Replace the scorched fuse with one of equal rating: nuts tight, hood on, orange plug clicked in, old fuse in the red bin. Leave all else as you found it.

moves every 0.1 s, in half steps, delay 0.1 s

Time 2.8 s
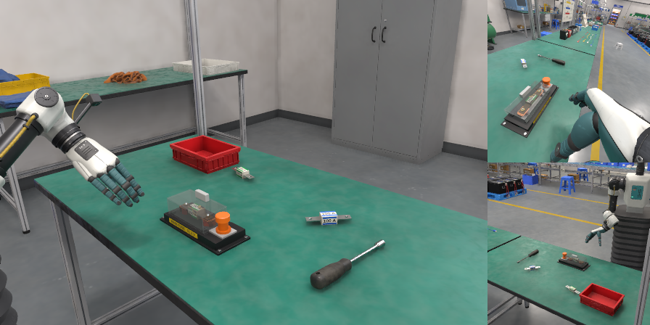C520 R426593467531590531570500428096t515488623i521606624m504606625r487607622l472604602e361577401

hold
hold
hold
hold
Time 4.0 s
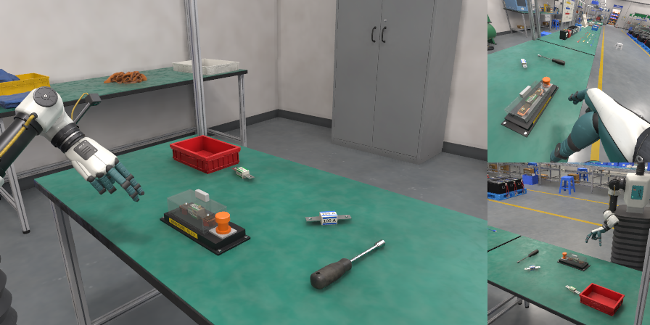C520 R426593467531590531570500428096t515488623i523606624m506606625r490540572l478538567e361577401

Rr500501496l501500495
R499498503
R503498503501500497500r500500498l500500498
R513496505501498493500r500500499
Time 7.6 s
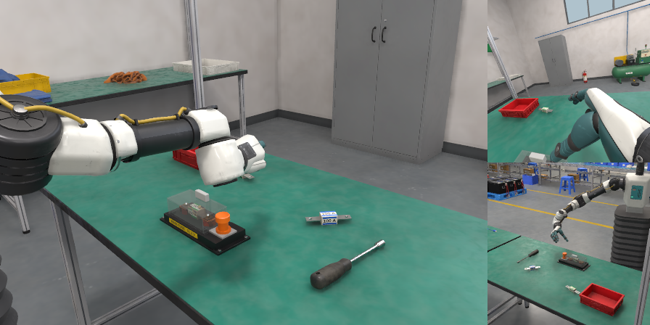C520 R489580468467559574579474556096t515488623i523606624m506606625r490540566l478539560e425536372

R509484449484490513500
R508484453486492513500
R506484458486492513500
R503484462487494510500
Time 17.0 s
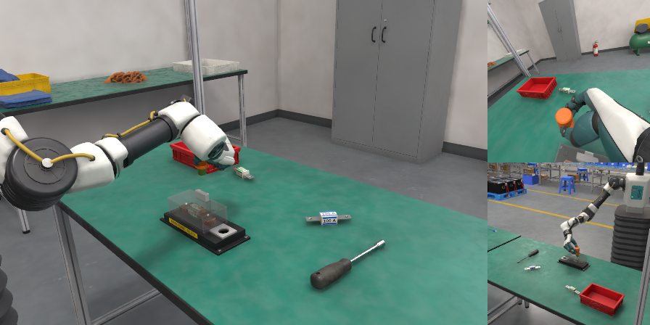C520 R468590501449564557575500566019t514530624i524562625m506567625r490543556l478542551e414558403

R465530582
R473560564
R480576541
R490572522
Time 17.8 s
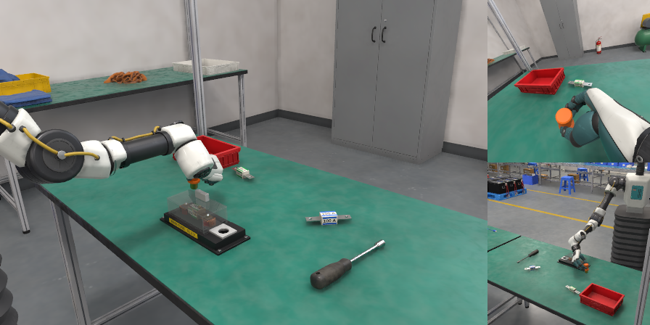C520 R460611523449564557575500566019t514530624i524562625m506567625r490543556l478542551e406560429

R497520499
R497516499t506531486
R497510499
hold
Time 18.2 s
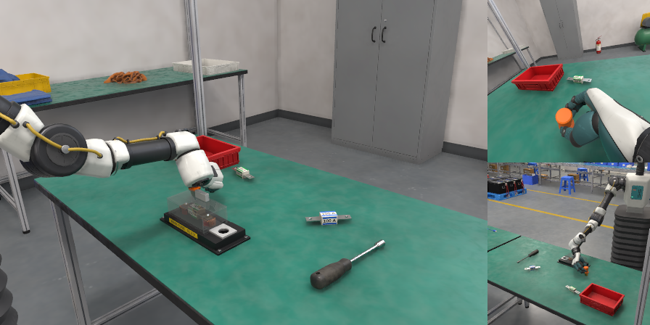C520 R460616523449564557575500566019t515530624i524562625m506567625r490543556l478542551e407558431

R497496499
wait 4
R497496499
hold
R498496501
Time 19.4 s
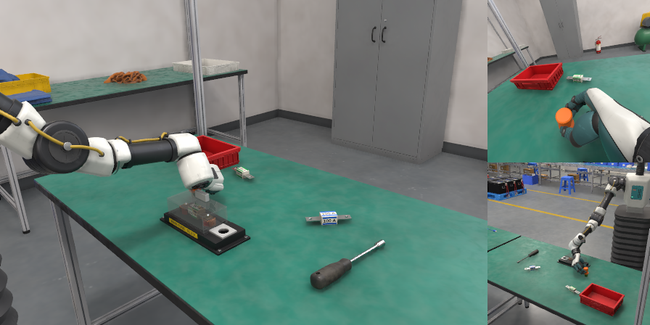C520 R460617523449564558575500566019t515530624i524562625m506567625r490543556l478542551e408557432

R497496497t500499500i500501500m500501500
Rt500497500i500503500m500503500
Rt500496500i500505500m500506500
Rt500482500i500517500m500518500r500498504l500500503
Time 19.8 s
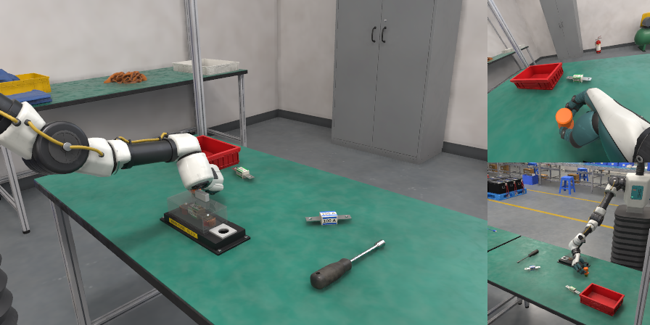C520 R460618523449564557575500566024t515528624i523565625m507569624r490543556l478542551e407557432

Ri500517500m500515501l500499503
Rt500488500m500507500r500498507l501498506
Ri500504500r500500504l500499503
Rr500500504l500500503
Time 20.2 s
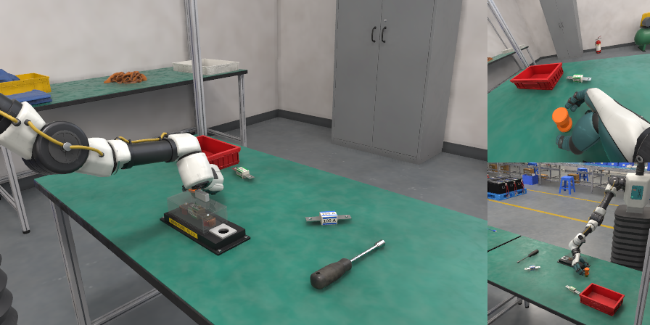C520 R460618523449564557575500566057t515511624i523582625m507583625r490541562l479540556e408557432

Rl500500502
Rr500500502
hold
Rr500499501l500500501
Rr500499501
R497492499t500494501i500506500m500506501l501499501
R499476498m500507501
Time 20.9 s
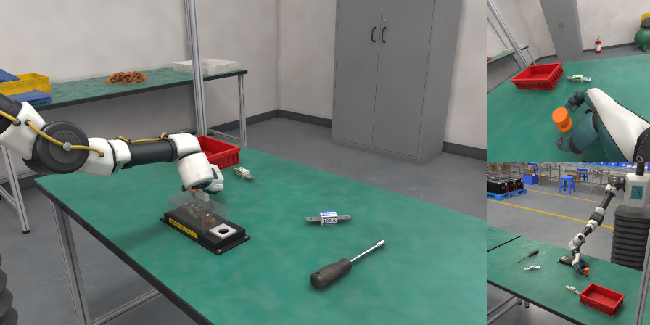C520 R460617523449564557575500566057t515510624i523583626m507583625r490540566l478540559e408557432

R500460496t500495500i500505500
R501446491
R501436487t500493500i500507500m500507500
R505422476t500483499i500517499m500517500
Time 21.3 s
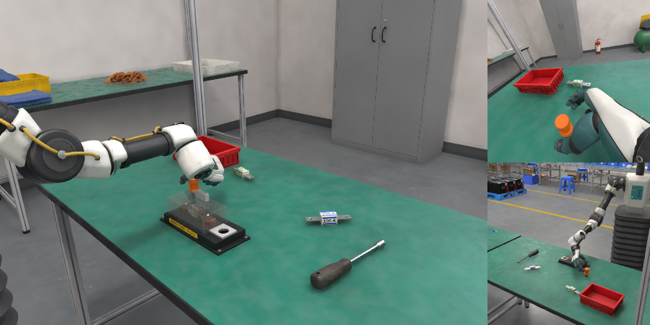C520 R461609521449564557575500566070t515504624i524589626m507589626r490540566l479539560e406560428

R508418462499500498500
R513436438
R518464414
R519484403498498501500
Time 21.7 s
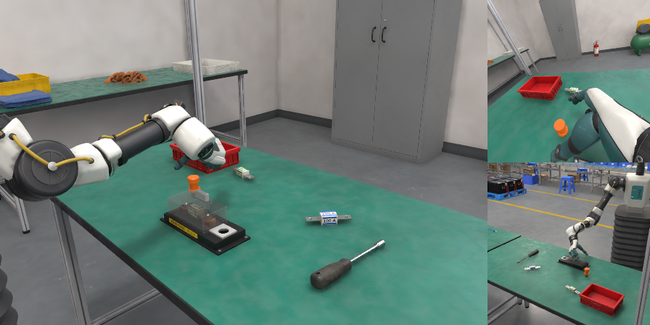C520 R463595511450565557575500566096t515488623i524604625m507606626r490540566l479539560e408562415

R520492400
R521496402499498498500
R521496402
R518496410
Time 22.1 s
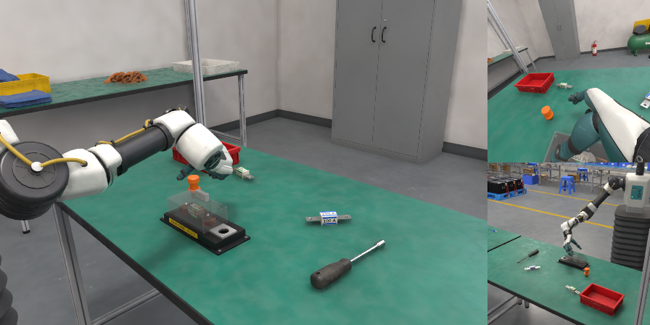C520 R469594489451567556575500566096t515488623i523604625m507606626r490540566l479539560e414557393

R515496424500500500500
R511496443
R506496467
R501496487
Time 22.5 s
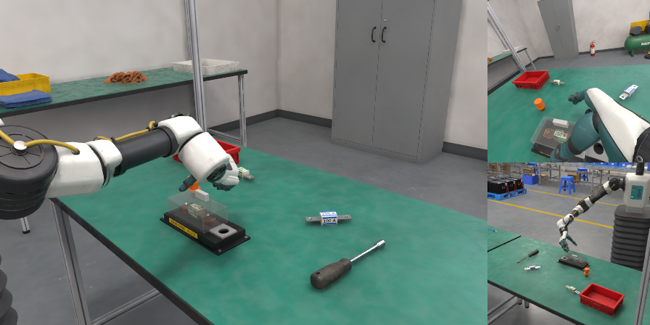C520 R472593474451567556575500566096t515488623i523604625m507606626r490540566l479539560e419547377

hold
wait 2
R498498501
hold
hold
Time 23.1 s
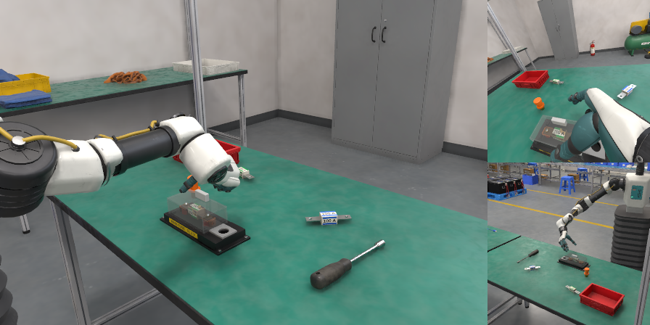C520 R472593473451567556575500566096t515488623i523604625m507606626r490540566l479539560e420545376

Ri499502499m499500499r500499505l500500501
Rr499502527l501498514
Ri498502499m498500500r496528551l499510538
Rr497558548l493541546
Rr499557526l491562527
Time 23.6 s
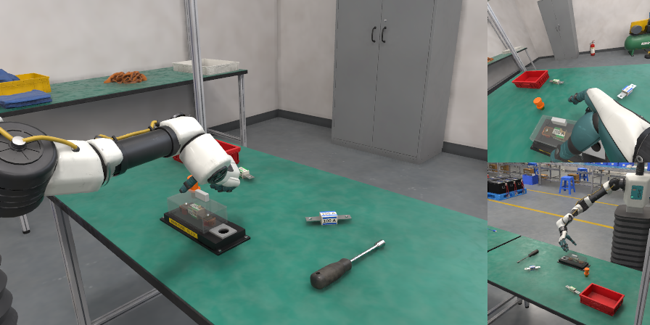C520 R472593473451567556575500566096t515488623i522602625m505606625r489543597l480537578e420545376

Rm499500500r501539504l494552503
Rr501518498l500523495
Rl501508497
hold
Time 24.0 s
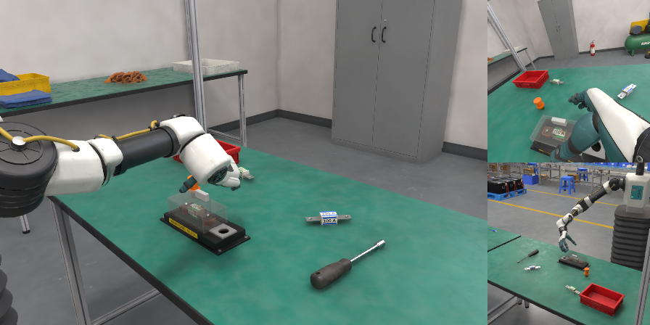C520 R472593473451567556575500566096t515488623i521602625m504606625r488604622l472600604e420545376

Rl500503498
Rl500502499
Rl500502499
hold
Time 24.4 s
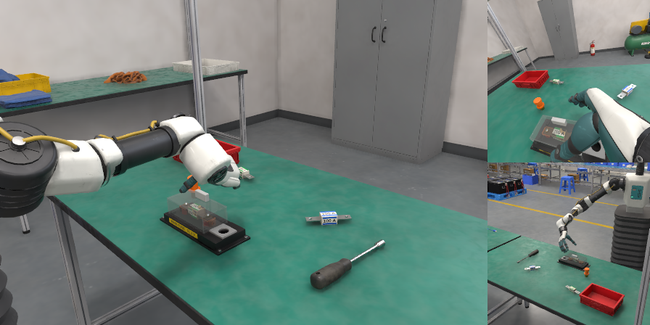C520 R472593473451567556575500566096t515488623i521602625m504606625r488607622l472604602e420545376

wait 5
R489518509
R482542519497498499500
R476558525
R474560526
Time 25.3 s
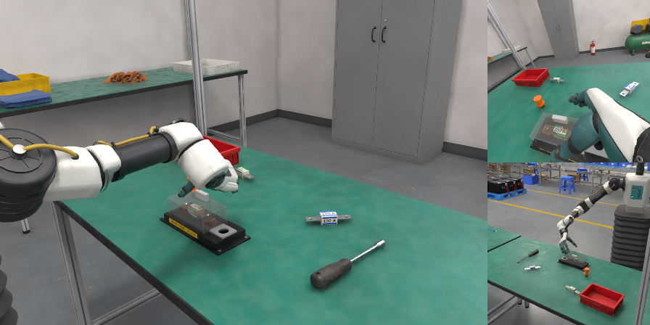C520 R470598474450567555574500567096t515488623i521602625m504606625r488607622l472604602e417549379

R480552519500498500500
R491536508
R496526502
R496520500
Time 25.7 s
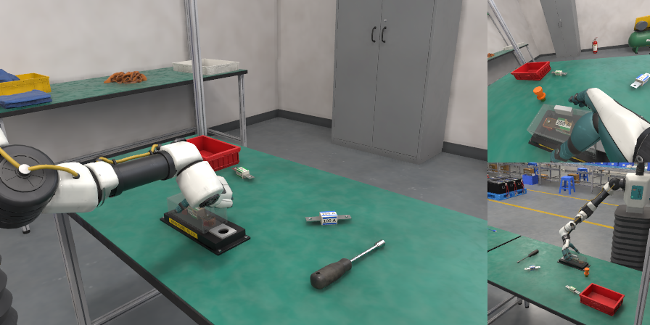C520 R467610478450567554573500568096t515488623i521603625m504606625r488607622l472605602e413556387

R496510502l499500500
hold
hold
R496496500t500510502i500497500m500495500r500495500l500499500
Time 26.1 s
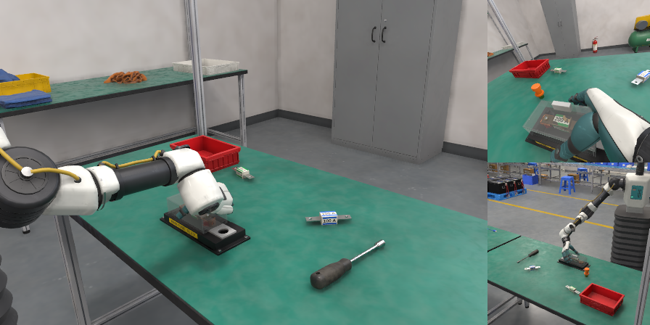C520 R467613478450567554573500568096t515488623i521603625m504606625r488607622l472604602e412557389

Rt500511502
Rt500509501i500498500m500495500
Rt500505500i500502499m500495500r499496500
Rt500504500m500495500r499496500
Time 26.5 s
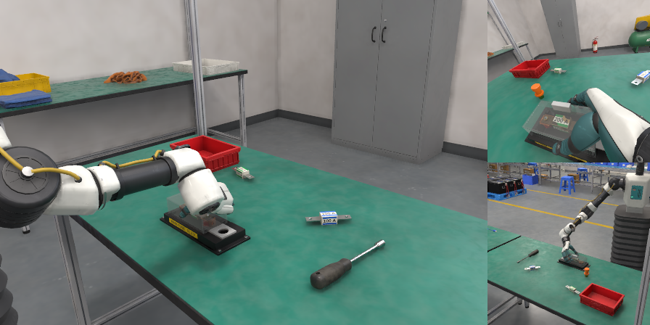C520 R467613478450567554573500568084t515499625i521596627m504600625r488602622l472603603e413557388

Rt500505500i500508498m500495500r500496500
Rt500505500m500495500r500496500
Rt500505500m500495500r500496500
Rt500499500i500503499m500495500r500496500
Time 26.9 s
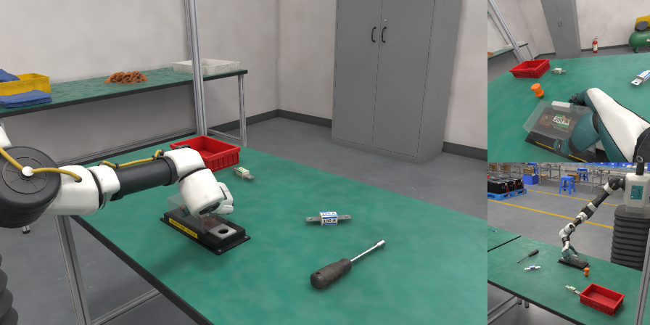C520 R467613478450567554573500568080t515503624i521602625m504594625r487596622l472603603e413557388

Rt500499500m500495500r500496500
Rm500495500r500496500
Rm500495500r500496500
Rt500505501i500499501m500499500r500499500l500498501
Rt500514501i500494502m500497500r500501500
Rt501522499i500490502m500495499l500498501
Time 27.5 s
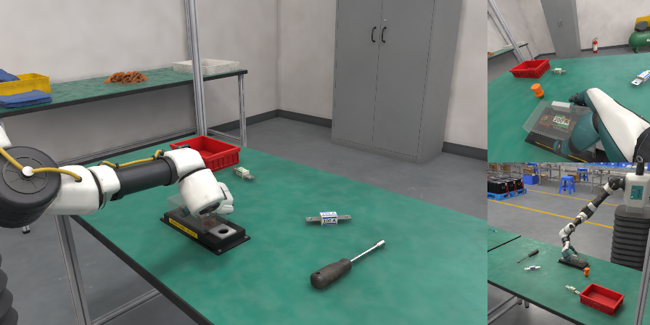C520 R467613478450567554573500568079t515502624i521603625m504589625r487590622l472602603e413557388

Rt501523499i500491502m500494499l500498501
Ri500494501m500492499
Ri500497501r500499500
Rm500491499
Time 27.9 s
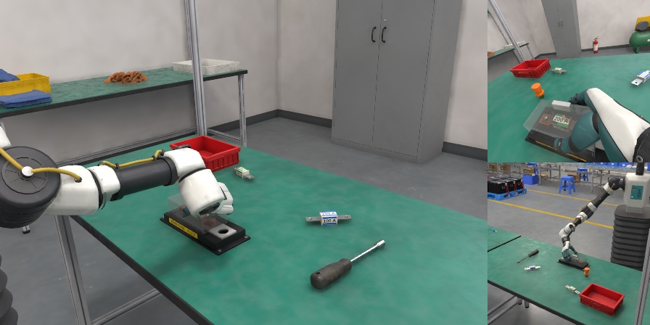C520 R467613478450567554573500568070t516506625i521593628m504590625r487591622l471602603e413557388

Rt500521498l501497501
Ri500496500
R494496502
R494486502l502497502
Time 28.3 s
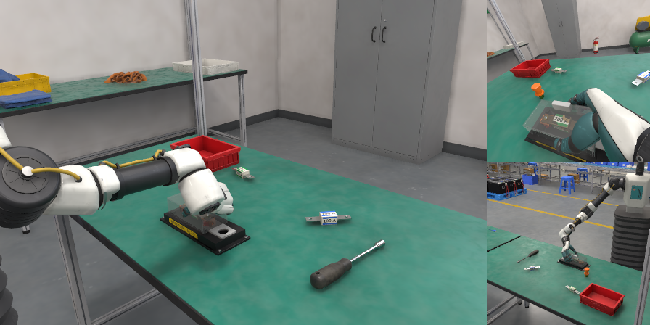C520 R467613478450568554573500568071t516505625i521593628m504589625r487591622l471602604e413557388

R494474502i500500501
R496456502t500521499l502498501
R494442502t498520499i500498501l501500500
R485426515500502500500t497519499i500496501
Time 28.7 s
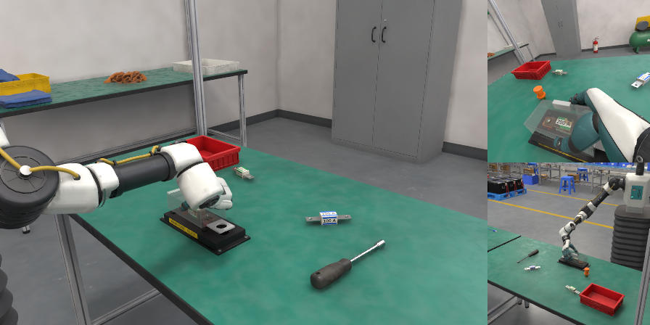C520 R467608478449567554573500568070t517506625i521593628m503590625r487591622l472601604e413556386

R470422532
R451446553
R434474569
R428490576
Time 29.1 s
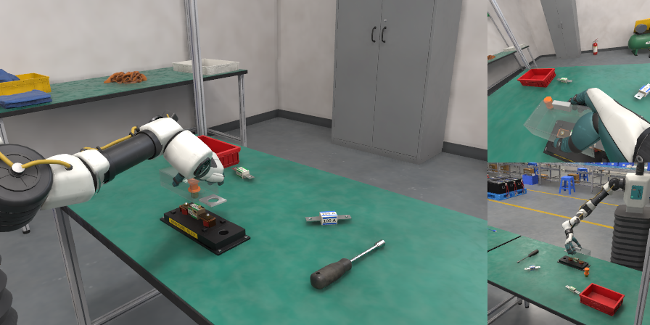C520 R461595485450567554574501568071t516506625i521594628m503590625r487591622l472602603e412556383

R428496576
R428496576
R428496576
R428496576
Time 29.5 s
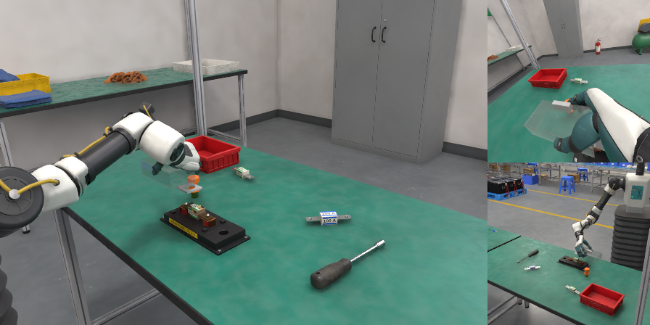C520 R445594502450567554574501568071t516506625i521594628m503589625r487591622l472602603e400567396

R428498576t497520498m502491499
R430502575
R433514572
R444544557
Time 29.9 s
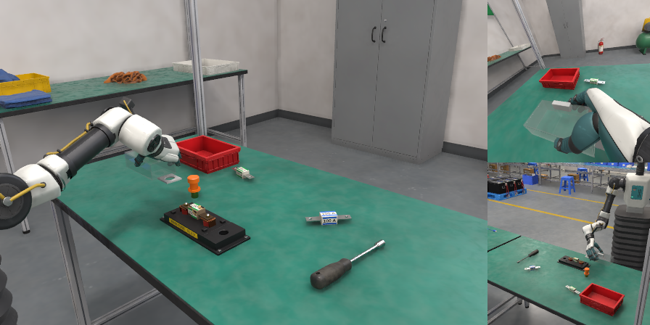C520 R430595518450567554574501568071t515506625i521594628m504590625r487591622l472603603e384573415

R460568539
R478578520
R491574508
R496554502
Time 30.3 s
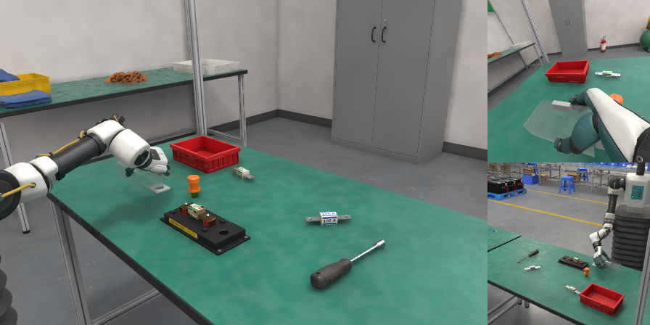C520 R422608528449567554573501568071t515506625i521594628m504589625r487591622l472603603e375574424

R497532499
R497522499
R497516499
R497506499
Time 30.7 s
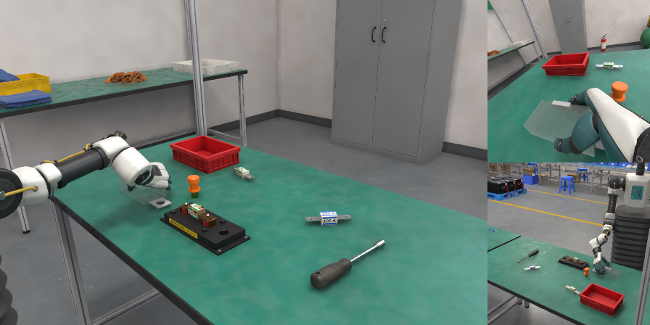C520 R421618528449567554574501568071t515506625i521594628m504589625r487591622l472603603e376574425

R497500499
hold
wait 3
R498500501
hold
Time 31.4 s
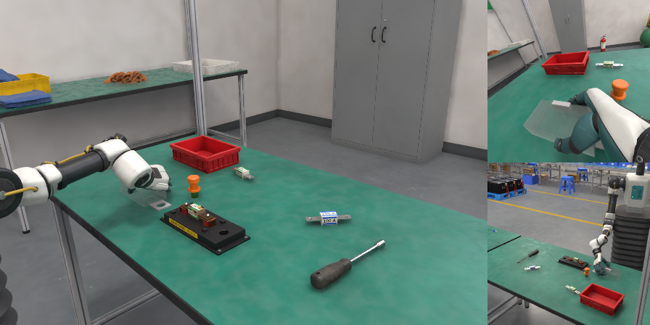C520 R421619528450567554574500568071t515506625i521594628m505589625r487591622l472603603e376573425

hold
Rt498515499i499497500m500494500l500499501
Rt499505500i500499500m500498500l500499500
Rt500499500i500501500m500501500r500501500l500501500
R497500499500500500500t500498500i500502500m500504500r500504500l500502499
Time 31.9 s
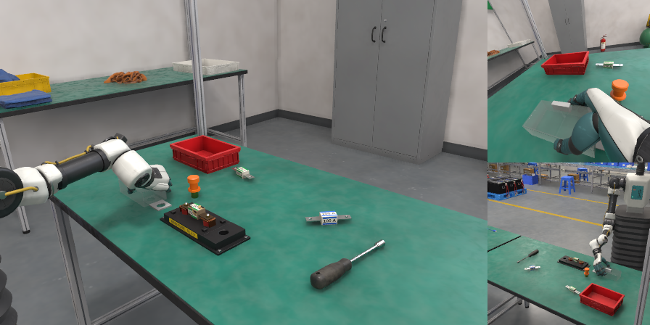C520 R422619528450567555574500568073t515503624i521593628m505589625r487591622l473602604e376573425

Rt500497500m500506500r500506500
Rt500484498i500507498m500516500r500511500
Rt500486499i500508498l500501500
Ri500508498r500507500
